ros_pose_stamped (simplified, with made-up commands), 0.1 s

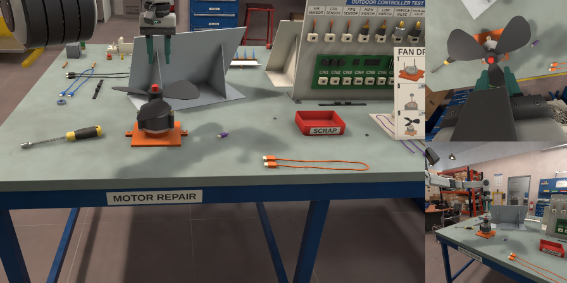R 813 -32 1131, 0 0 -100, 21 -98 0, 36. Base. Camera -205 -300 1479, 86 9 -51, 13 -99 4
pose: {position: {x: 0.8130, y: -0.0322, z: 1.1312}, orientation: {x: 0.994, y: 0.108, z: -0.003, w: 0.001}}
gripper: {position: 0.0361}
base: {forward: 0.0000, left: 0.0000, turn_left: 0.000}

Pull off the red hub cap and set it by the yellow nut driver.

pose: {position: {x: 0.8155, y: -0.0237, z: 1.1192}, orientation: {x: 0.994, y: 0.107, z: -0.002, w: 0.000}}
